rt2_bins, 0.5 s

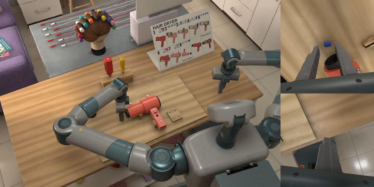R 461 -242 179, 0 0 -100, -34 -94 0, 0. L 533 295 65, 0 1 -100, 97 -24 -1, 38. Base. Camera -367 462 1502, 57 -17 -80, -29 -96 0

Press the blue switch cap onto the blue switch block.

0 128 128 128 128 128 128 255 128 128 106 127 127 129 178 128 128 128
